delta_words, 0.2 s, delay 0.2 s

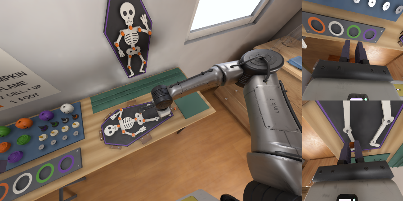R 52 515 213, 6 100 3, -40 0 92, 13. L -519 405 -34, 0 100 0, 91 0 41, 18. Camera 584, 0 87 49, 100 0 0

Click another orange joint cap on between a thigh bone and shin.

R left 15 down 11 near 16 tipnear 2 tipleft 3 close 13 L right 0
